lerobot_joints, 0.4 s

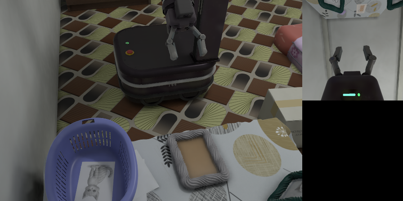R joints -79 136 136 17 -37 159, 183 899 421, -2 82 -57, -100 -3 0, 52. Torso joints 453. Camera 366 1378 773, -15 -70 -70, -98 21 0
{"j1.pos": -79.5, "j2.pos": 136.2, "j3.pos": 136.2, "j4.pos": 16.5, "j5.pos": -36.8, "j6.pos": 159.5, "grip.pos": 74, "t1.pos": 452.7}

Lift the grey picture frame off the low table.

{"j1.pos": -79.5, "j2.pos": 136.3, "j3.pos": 136.3, "j4.pos": 16.5, "j5.pos": -37.0, "j6.pos": 159.5, "grip.pos": 74, "t1.pos": 410.6}
